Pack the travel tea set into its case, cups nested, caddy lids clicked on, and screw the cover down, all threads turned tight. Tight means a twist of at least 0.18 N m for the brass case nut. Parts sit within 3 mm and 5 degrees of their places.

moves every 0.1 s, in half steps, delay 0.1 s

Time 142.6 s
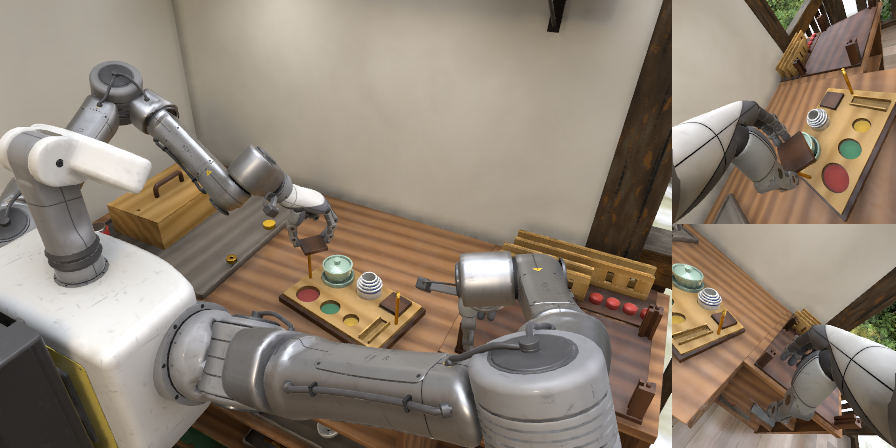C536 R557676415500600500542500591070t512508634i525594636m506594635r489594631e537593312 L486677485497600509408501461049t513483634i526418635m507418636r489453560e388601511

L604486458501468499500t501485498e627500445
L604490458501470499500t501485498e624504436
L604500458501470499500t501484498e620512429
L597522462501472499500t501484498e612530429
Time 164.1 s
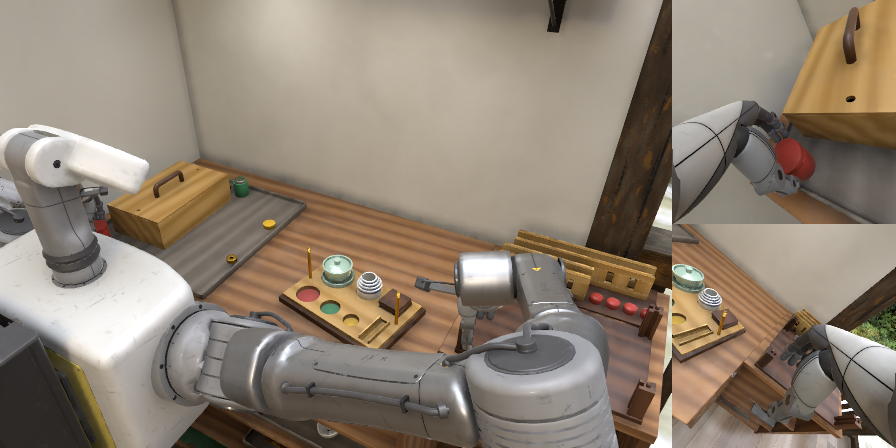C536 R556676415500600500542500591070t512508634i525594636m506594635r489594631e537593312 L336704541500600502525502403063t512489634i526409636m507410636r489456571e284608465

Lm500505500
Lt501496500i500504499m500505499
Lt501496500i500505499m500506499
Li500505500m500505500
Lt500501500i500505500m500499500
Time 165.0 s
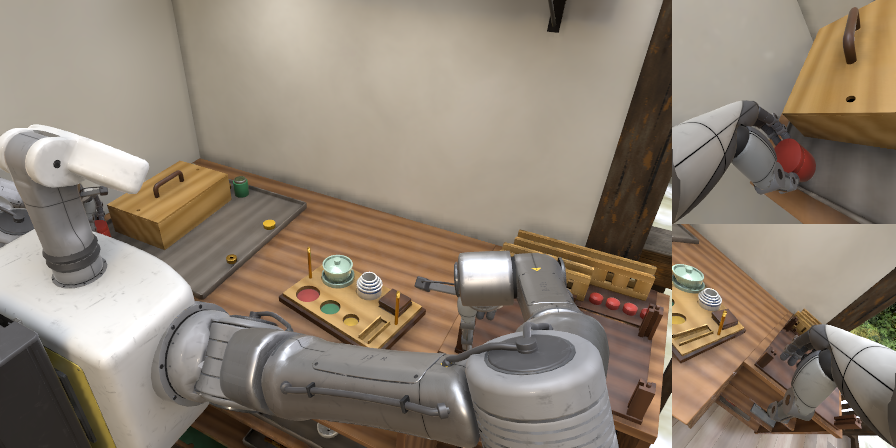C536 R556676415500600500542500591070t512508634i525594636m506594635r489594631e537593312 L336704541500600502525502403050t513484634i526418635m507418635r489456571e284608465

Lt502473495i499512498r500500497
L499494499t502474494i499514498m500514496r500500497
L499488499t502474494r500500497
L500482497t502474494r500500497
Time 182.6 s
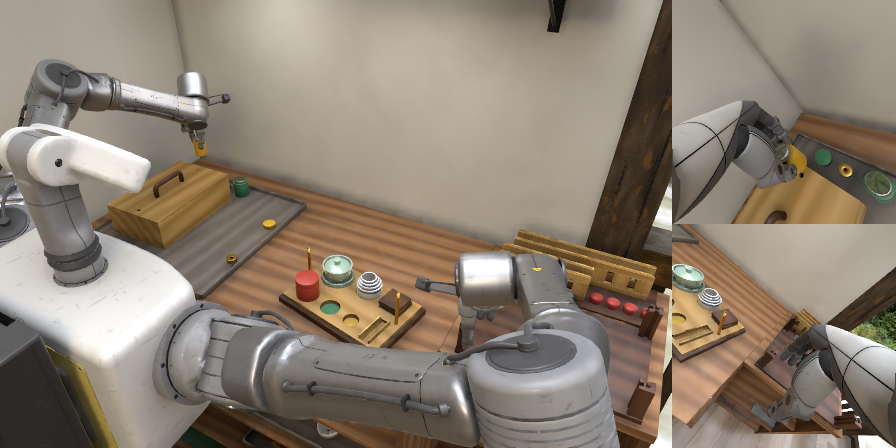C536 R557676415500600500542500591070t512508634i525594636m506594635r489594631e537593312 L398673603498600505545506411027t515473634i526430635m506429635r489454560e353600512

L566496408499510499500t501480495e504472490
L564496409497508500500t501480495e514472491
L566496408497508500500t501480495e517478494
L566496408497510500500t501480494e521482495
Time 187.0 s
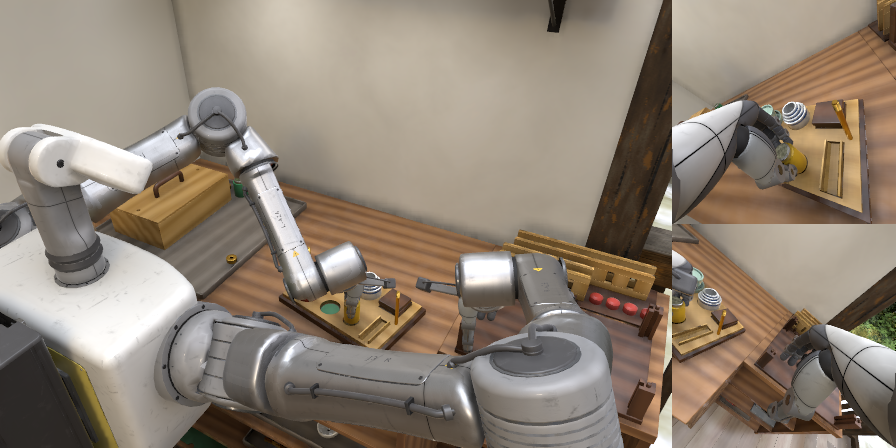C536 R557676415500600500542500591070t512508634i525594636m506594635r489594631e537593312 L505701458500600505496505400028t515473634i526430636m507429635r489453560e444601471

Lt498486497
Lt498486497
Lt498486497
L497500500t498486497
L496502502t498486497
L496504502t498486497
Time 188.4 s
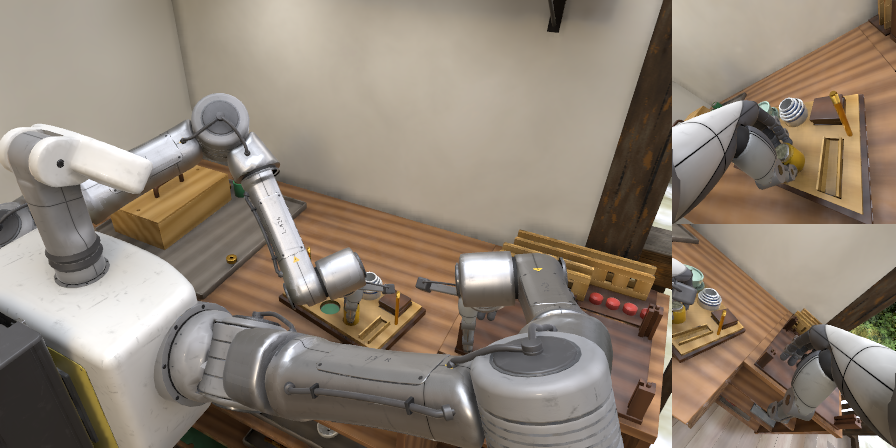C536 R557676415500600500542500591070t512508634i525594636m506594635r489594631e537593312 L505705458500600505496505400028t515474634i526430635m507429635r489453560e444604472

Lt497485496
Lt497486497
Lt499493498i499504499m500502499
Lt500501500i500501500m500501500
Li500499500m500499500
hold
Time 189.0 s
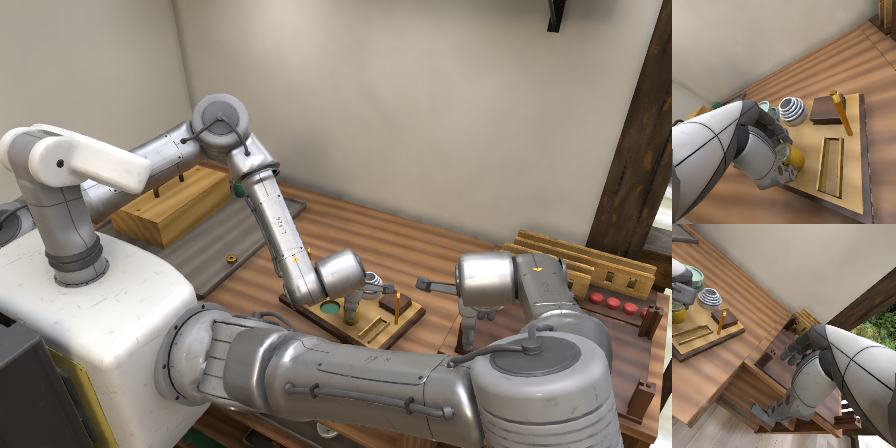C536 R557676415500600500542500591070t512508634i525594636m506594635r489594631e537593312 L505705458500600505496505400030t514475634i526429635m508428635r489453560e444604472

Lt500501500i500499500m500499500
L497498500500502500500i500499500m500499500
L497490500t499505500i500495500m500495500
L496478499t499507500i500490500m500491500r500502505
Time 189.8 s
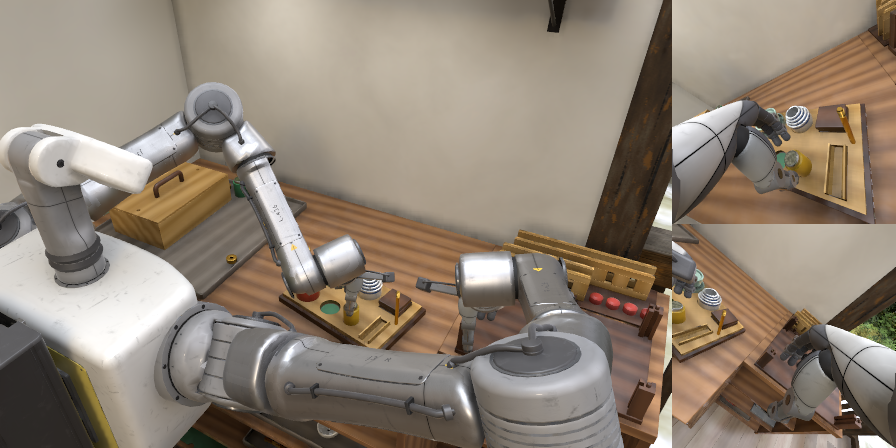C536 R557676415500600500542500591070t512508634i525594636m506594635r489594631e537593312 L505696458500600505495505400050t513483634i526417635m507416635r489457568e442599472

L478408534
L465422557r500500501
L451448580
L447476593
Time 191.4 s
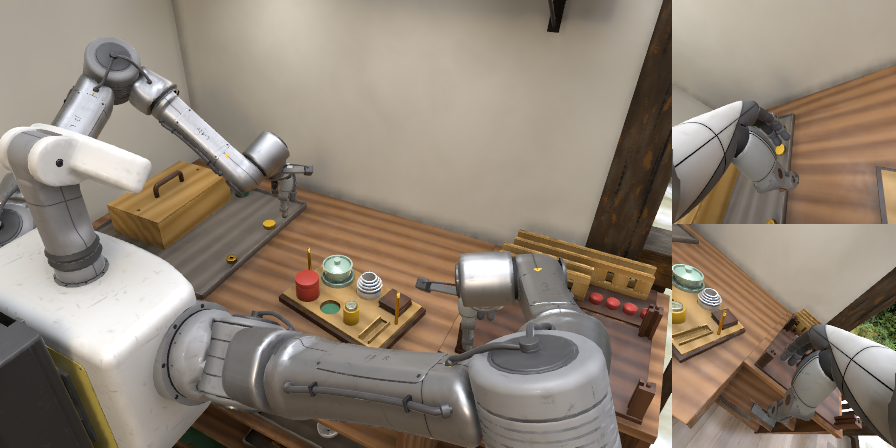C536 R557676415500600500542500591070t512508634i525594636m506594635r489594631e537593312 L466681529500600503495503400050t513483634i526417635m507416635r489457571e387588506

L444512593499500499500e447522518
L446524592e455528518
L452542582
L461564567501498499500
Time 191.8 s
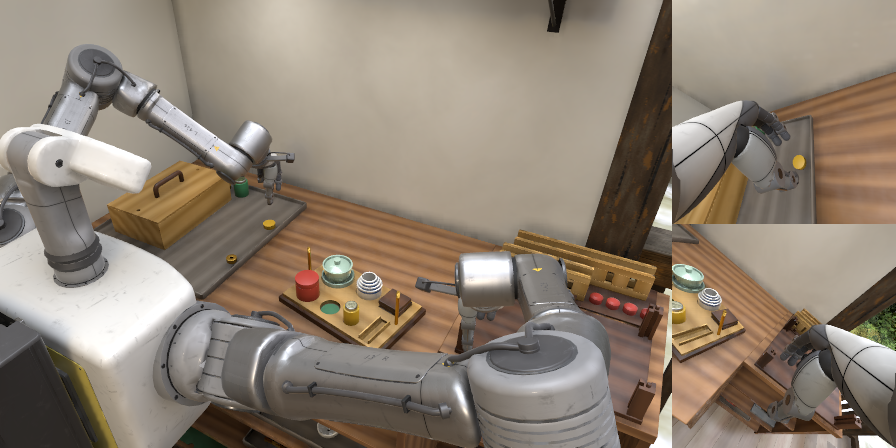C536 R557676415500600500542500591070t512508634i525594636m506594635r489594631e537593312 L455684549500600502495502400050t513483634i526417635m507416635r489457571e375592510

L473582546
L484590523e509560520
L493578507
L499554499
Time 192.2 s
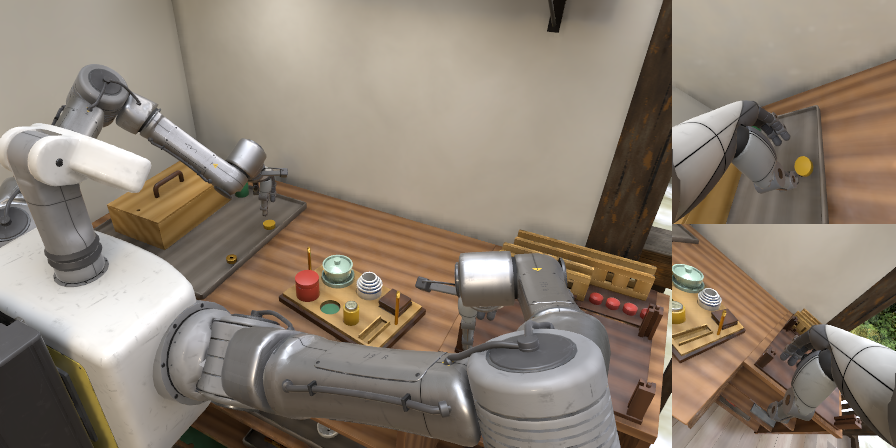C536 R557676415500600500542500591070t512508634i525594636m506594635r489594631e537593312 L450702558500600502496502400050t513483634i526417635m507416635r489457571e373603514

L498528496
L499510499
hold
hold
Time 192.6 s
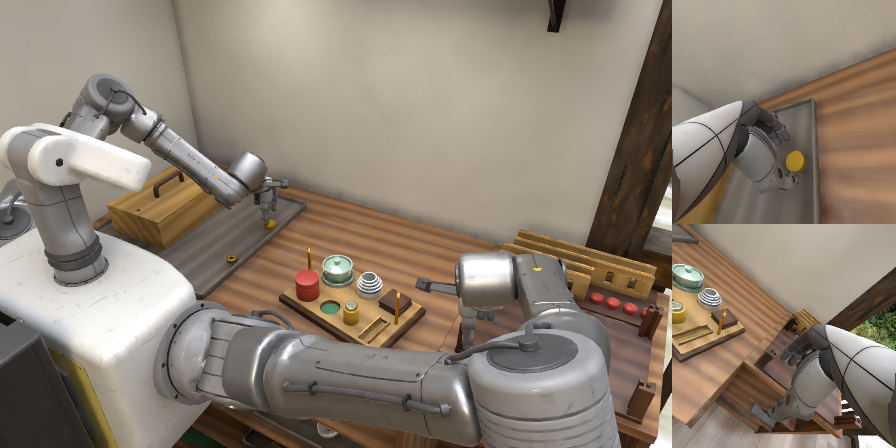C536 R557676415500600500542500591070t512508634i525594636m506594635r489594631e537593312 L450707558500600503496503400050t513483634i526417635m507416635r489457571e374609516

hold
L496506499
L496514499
L497524500
L497528500
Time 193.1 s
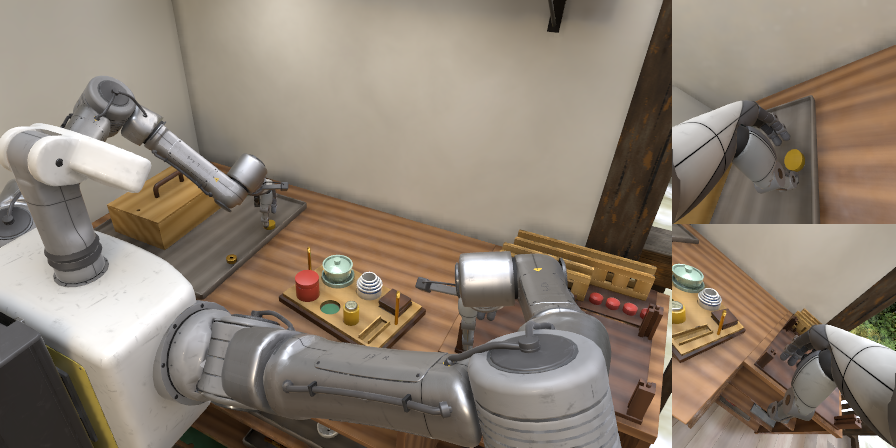C536 R557676415500600500542500591070t512508634i525594636m506594635r489594631e537593312 L450710558500600503496503400050t513483634i526417635m507416635r489457571e374610516

L497526500
L497518500
L499508499
hold
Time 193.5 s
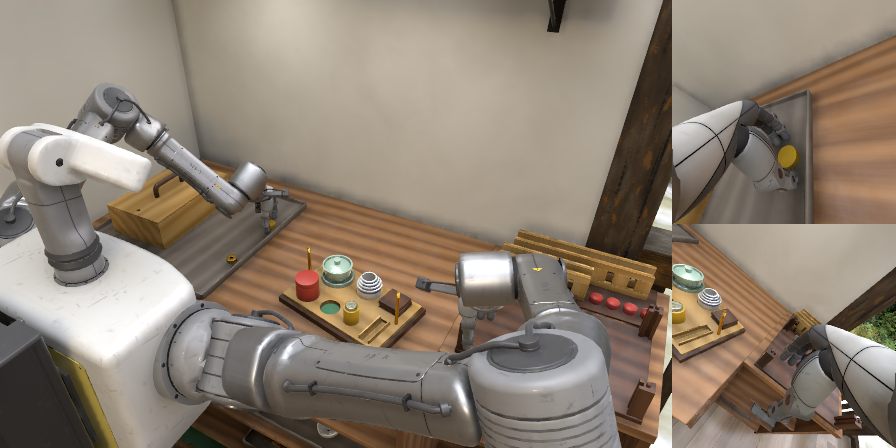C536 R557676415500600500542500591070t512508634i525594636m506594635r489594631e537593312 L450715558500600503496503400050t513483634i526417635m507416635r489457571e375614517

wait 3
Lt500499500i500502500m500502500
Lt501495500i500505500m500505500
hold
L497500500i500505500m500505500
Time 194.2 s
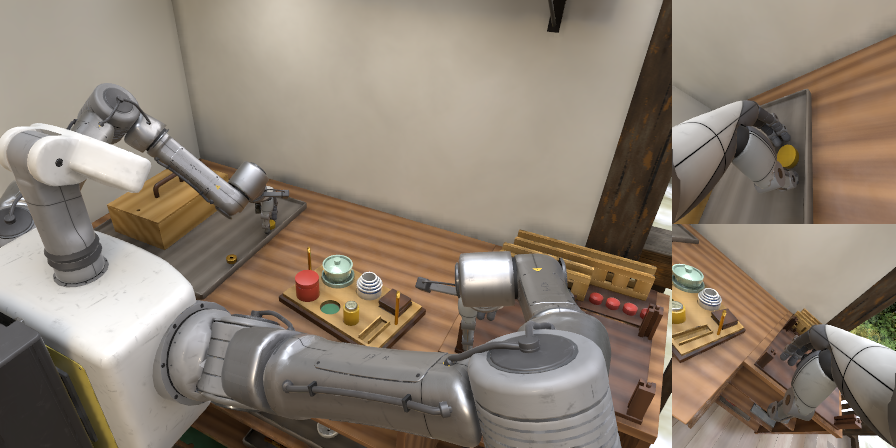C536 R557676415500600500542500591070t512508634i525594636m506594635r489594631e537593312 L450715558500600503496503400045t513481634i526420635m507419635r489457571e375614517

Lt501496500i500505500m500505500e507498498
Li500505500m500505500
Lt501496500i500505500m500505500
Lt501495500i500505500m500505500
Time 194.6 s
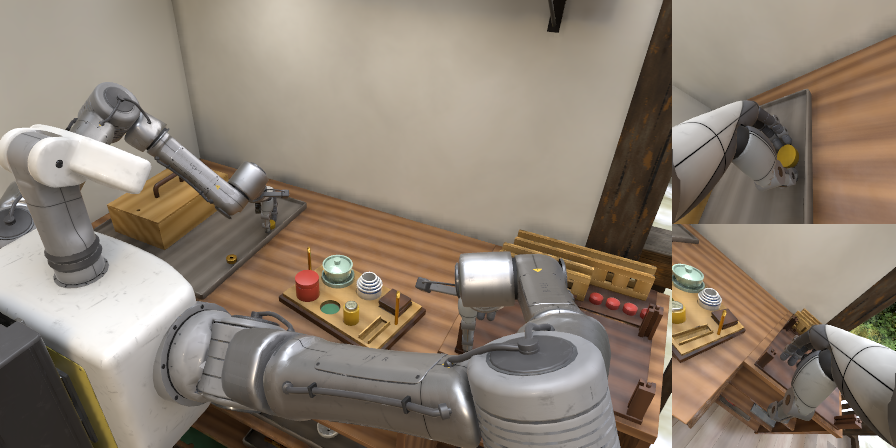C536 R557676415500600500542500591070t512508634i525594636m506594635r489594631e537593312 L450715558500600502496502400036t514478634i526426635m507425635r489457571e375614517

Li500505500m500505500
Lt501495500i500505500m500505500
Lt500499500i500505500m501500500
Lt500495499i499502499m500501499
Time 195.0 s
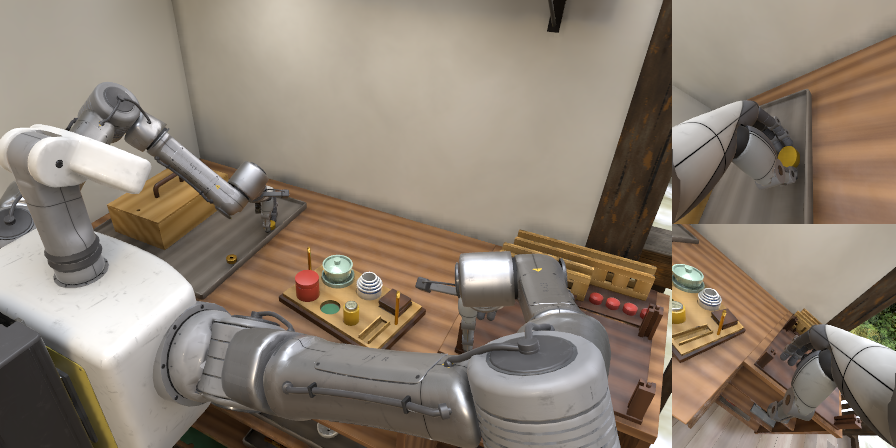C536 R557676415500600500542500591070t512508634i525594636m506594635r489594631e537593312 L450714558500600502496502400030t514476634i526431636m507430636r489457571e375614517

Lt501489498i499503498m500504498r500500498
Lt502483497i498505498m499507498r500500497
L497498500t501484497r500500497
L497488500t501484497i499507499m500507498r500500497
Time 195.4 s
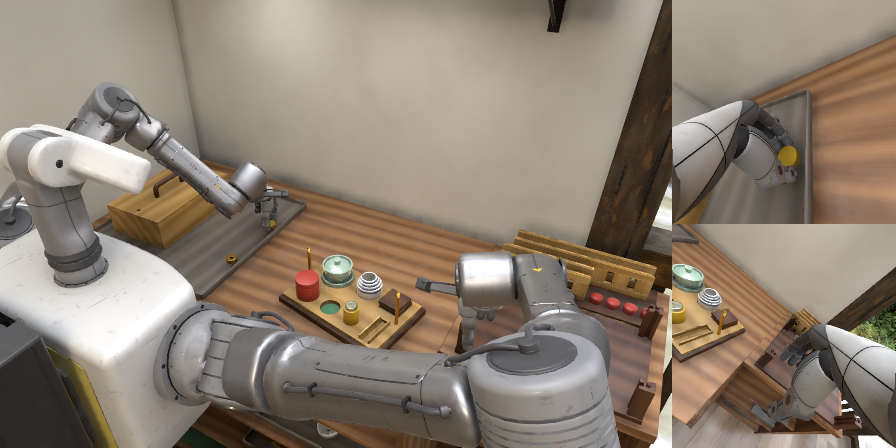C536 R557676415500600500542500591070t512508634i525594636m506594635r489594631e537593312 L450715558500600502496503400028t514475634i526431635m506430635r489456569e375614517

L497472500t501485497i499509498r500500497
L499448499t501486497r500500497
L500426494t501486496r500499497e493454490
L505408486t501485496r500499497e495438485
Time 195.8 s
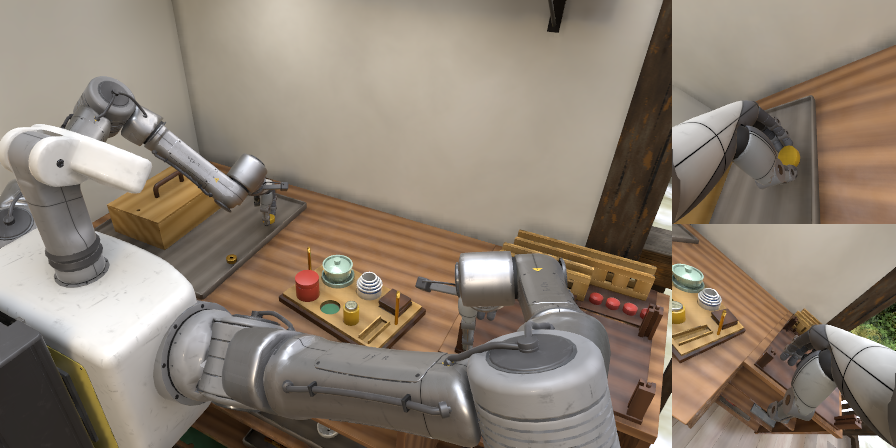C536 R557676415500600500542500591070t512508634i525594636m506594635r489594631e536593312 L450707558500600503496503400028t514474634i526431636m507430635r489456565e374610516

L512400473500502500500t501485496r500499497e497434480
L523408453500504500500t501485497i499508498r500499497e507440479
L532420437t501485497e518446478
L541440423499504501500t501485497r500499499e531456479
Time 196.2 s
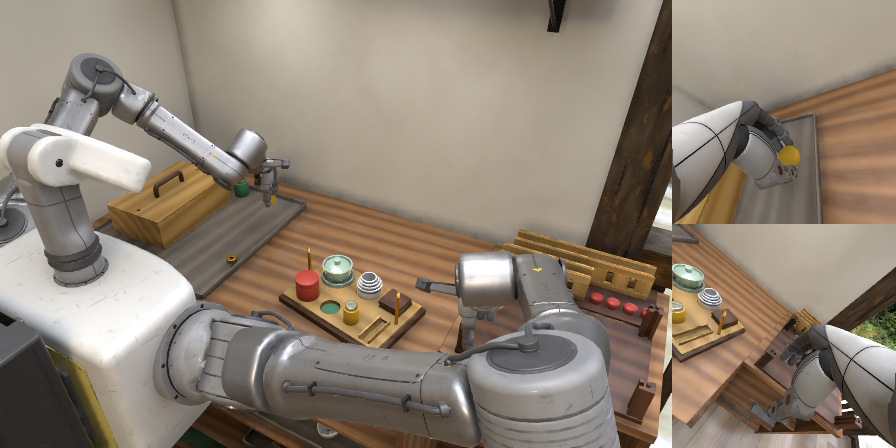C536 R557676415500600500542500591070t512508634i525594636m506594635r489594631e537593312 L454688551501600503494503400028t514474634i526431636m507430635r489455561e373597512

L546460411499506501500t501485497r500499499e542468482
L549478405499506501500t501485496e552478483
L552488405500506500500t501485496e558484483
L551496403500506500500t501485496e565490482
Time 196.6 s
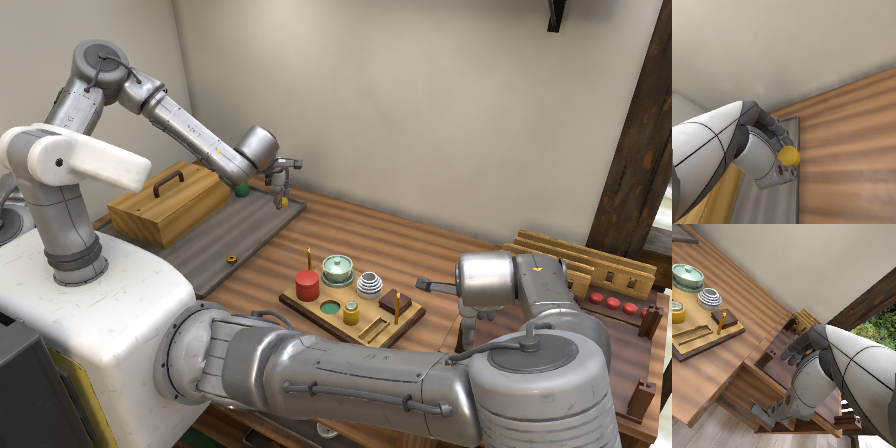C536 R557676415500600500542500591070t512508634i525594636m506594635r489594631e537593312 L464681532501600503491503400028t514474634i526431636m507430635r489454560e380589508

L551496403500506500500t501486497e566492480
L550498404499504501500t501486497e569494477
L550498404499506501500t501486497e572496474
L550498404499506499500t501485497e571494469
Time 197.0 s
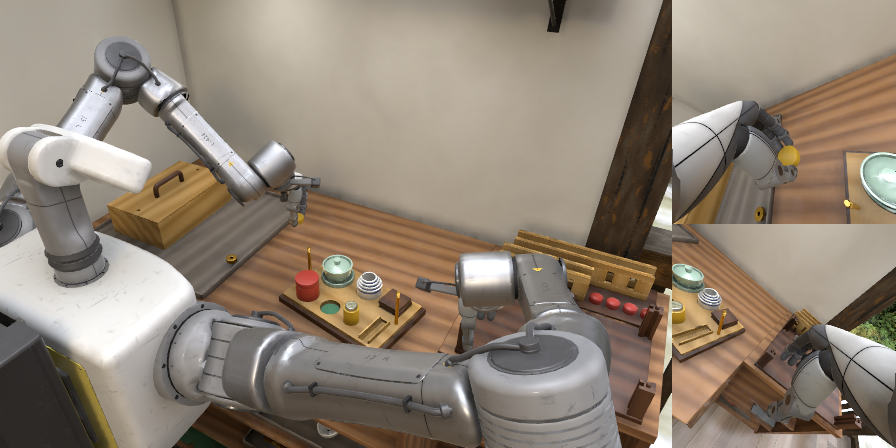C536 R557676415500600500542500591070t512508634i525594636m506594635r489594631e537593312 L475680512500600503487503401028t514474634i526431636m507430635r489454560e393587504

L551496403499506499500t501485497
L551496403500506500500t501485497
L550496404500506500500t501485497
L550498404500506500500t501485497e574500454
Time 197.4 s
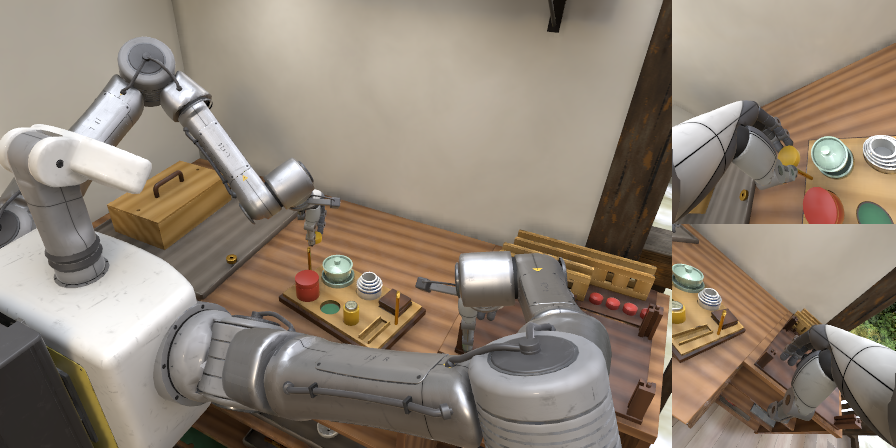C536 R557676415500600500542500591070t512508634i525594636m506594635r489594631e537593312 L486680492500600503482504402028t514474634i526431636m507430635r489454560e408585496

L550496404499506499500t501485497e574500449
L550496404499506499500t501485497e571502446
L550502404499506499500t501485497e569510445
L546520411t501485497
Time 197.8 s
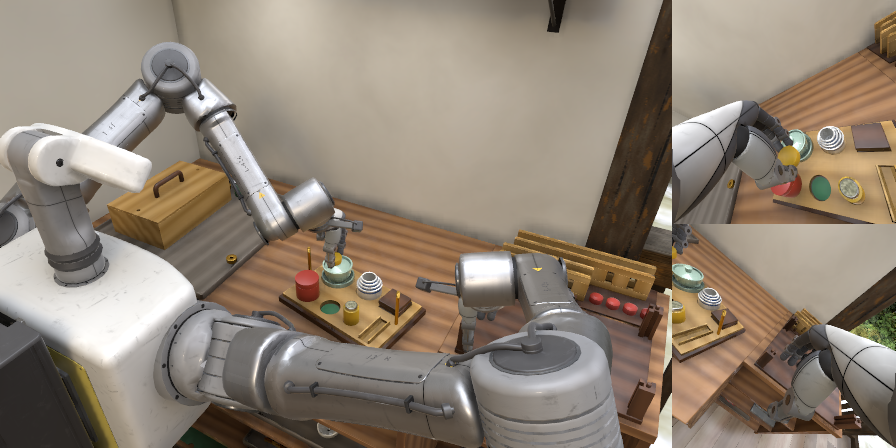C536 R557676415500600500542500591070t512508634i525594636m506594635r489594631e537593312 L497680472501600503479503402028t514474634i526431636m507430635r489454560e423585486

L539542424500504500500t501485497
L524558451t501485497
L509566476t501485497
L501554493t501485496
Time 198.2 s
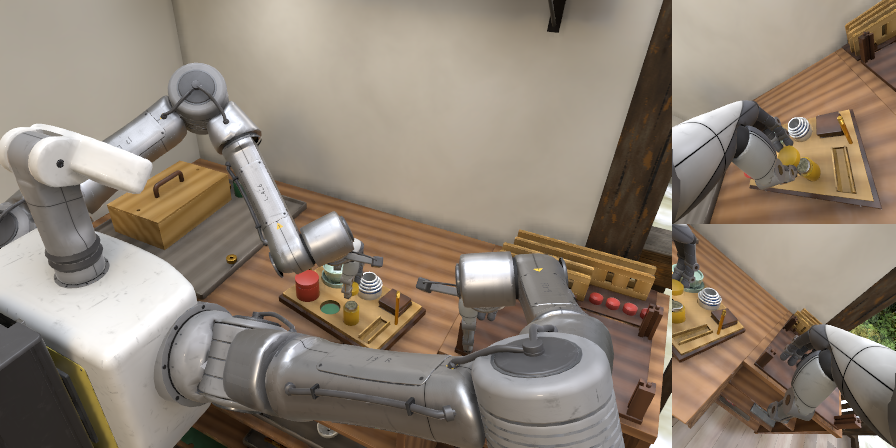C536 R557676415500600500542500591070t512508634i525594636m506594635r489594631e537593312 L505689458500600503476503403028t514474634i526431636m507430635r489454560e436592477

L497536497t501485496
L497514500t501485496
Lt501486497
L497498500t501486497
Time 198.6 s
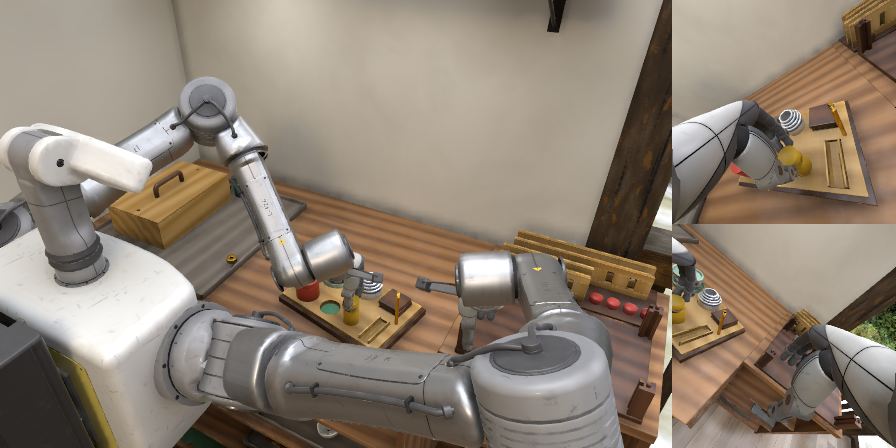C536 R557676415500600500542500591070t512508634i525594636m506594635r489594631e537593312 L505696458501600503476503403028t514474634i526431636m507430635r489454560e439598476

Lt501486497
Lt501486497
L497500503t501486497
L496502504t501486497
L496502504t501486497
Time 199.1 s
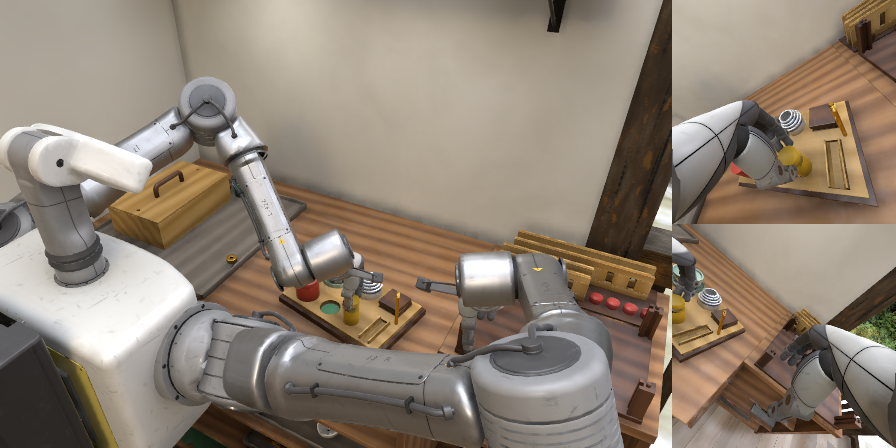C536 R557676415500600500542500591070t512508634i525594636m506594635r489594631e537593312 L505696458501600503476503403028t514474634i526431636m507430635r489454560e439598477

L496502502t501486497
L497504500t501486497e504502496
L497506500t501486497e504502496
L497506500t501486497i498508497
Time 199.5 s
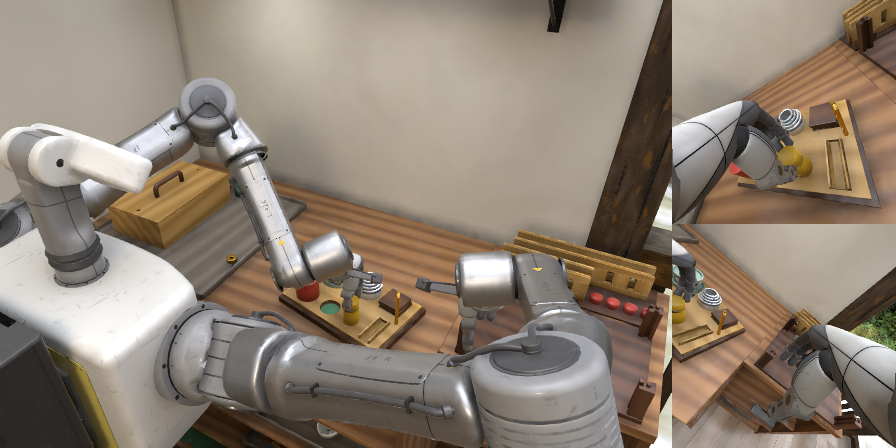C536 R557676415500600500542500591070t512508634i525594636m506594635r489594631e537593312 L505698459501600503476503403028t514474634i526431636m507430635r489454560e439598477

L497506500t501486497
L499504499t501486497
Lt501485497
Lt501485497
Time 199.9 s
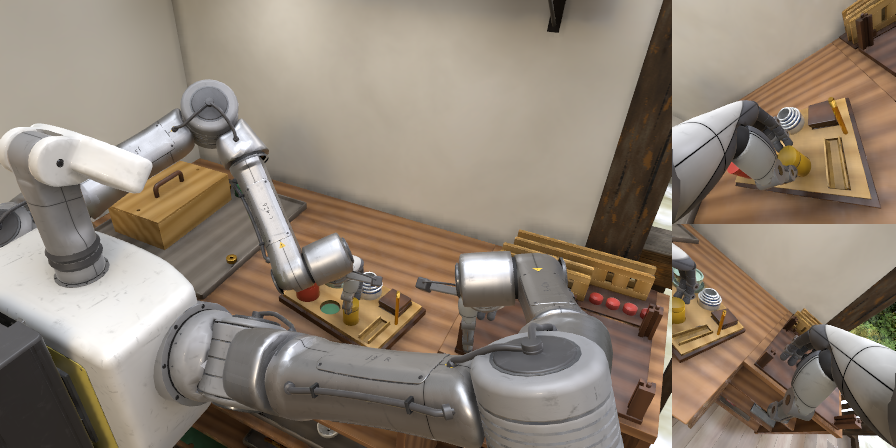C536 R557676415500600500542500591070t512508634i525594636m506594635r489594631e537593312 L505699459501600503476503403028t514475634i526431635m507430635r489454560e439599477

Lt500485497
Lt500489498i499506499m500505498
Lt500496499i500502499m500502499
L497498500500502500500t500501500i500499500m500499500
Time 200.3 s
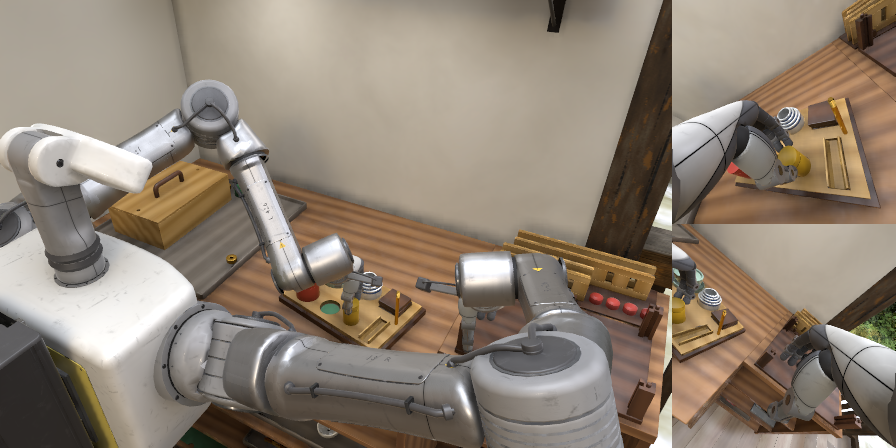C536 R557676415500600500542500591070t512508634i525594636m506594635r489594631e537593312 L505699459501600503476503403028t514475634i526431635m507430635r489454560e439599477

hold
Li500499500m500499500
Lt500501500i500499500m500499500
L497496500t500503500i500497500m500497500
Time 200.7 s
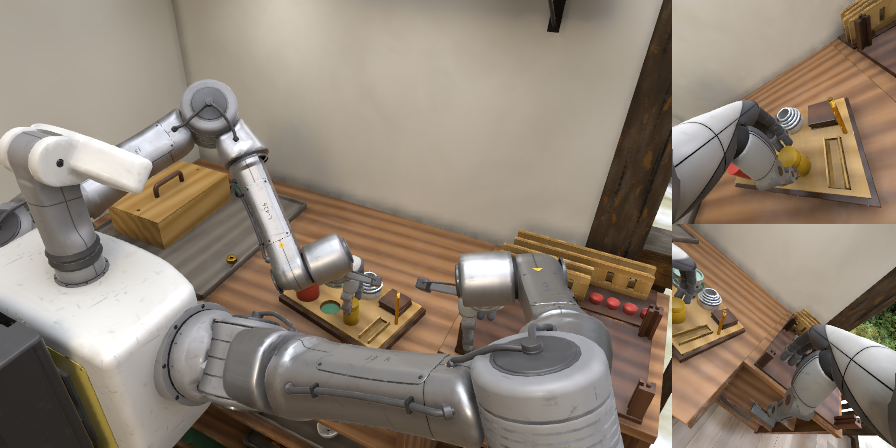C536 R557676415500600500542500591070t512508634i525594636m506594635r489594631e537593312 L505699459501600503475503403032t514477634i526429635m507428636r489454560e439599477

L496488499t499506500i500491500m500492500r500501503
L496480496t499504500i500491500m500492500r500502506
L494480480t500501500r500502508
L489486465t500498500r500502507
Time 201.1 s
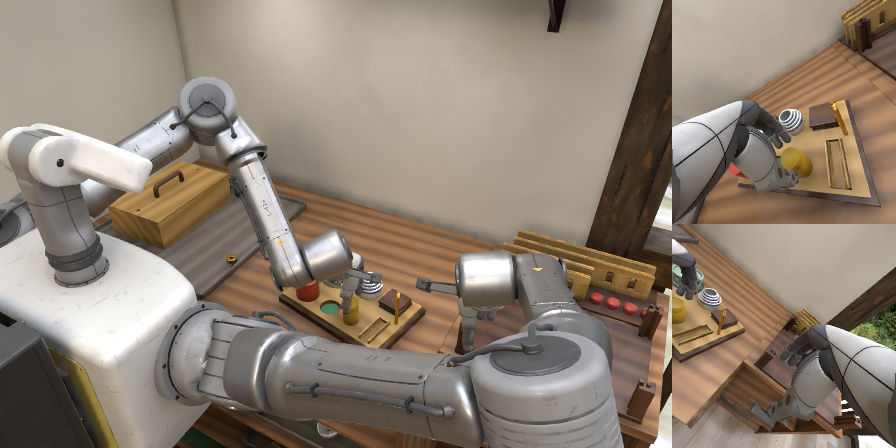C536 R557676415500600500542500591070t512508634i525594636m506594635r489594631e537593312 L505696458501600503475503403045t513481634i526421635m507421636r489455564e439598477

L488496461r500501505
L491504469
L494510483500498500500t500499500
L496512493r500500501
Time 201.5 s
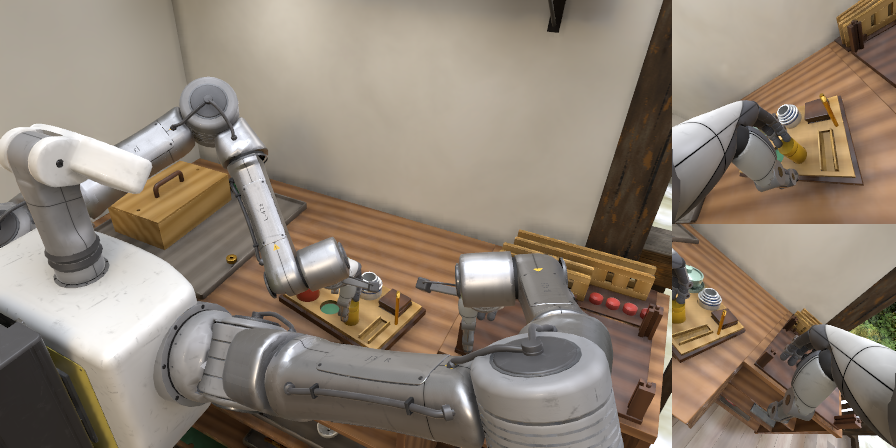C536 R557676415500600500542500591070t512508634i525594636m506594635r489594631e537593312 L503696451501600503476503403044t514480634i526420635m507420636r489457570e440597474

L497514497
L496520499
L496524499e507516498
L496530499e507516498
